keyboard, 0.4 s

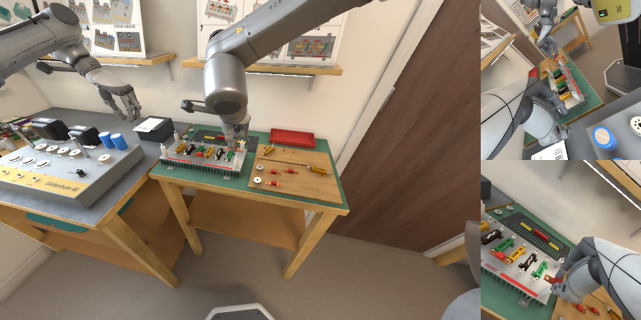R -20 294 410, -1 100 1, 23 -1 97, 1, tips 16 37 134, 18 60 136, 7 48 67, -11 47 60. L -393 251 522, 1 100 0, -99 1 14, 20, tips 16 -33 134, 25 -68 135, 7 -68 136, -11 -43 71. Base. Head -5 41. Camera 421, 0 65 76, 100 0 0

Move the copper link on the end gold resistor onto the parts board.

R> d106 f3 s31 x1
